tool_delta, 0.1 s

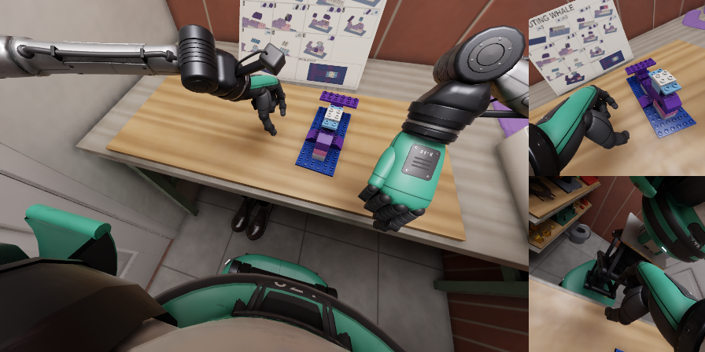R 196 325 112, -1 100 0, -41 0 -91, 32, tips 14 14 124, 15 79 125, 7 43 74, -10 40 66, -21 39 60. L 18 322 329, 32 94 -14, -38 0 -92, 33, tips 15 -14 124, 15 -79 125, 7 -44 74, -10 -40 66, -21 -39 60. Base. Camera 420, -4 87 49, 100 4 0

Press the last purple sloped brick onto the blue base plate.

done
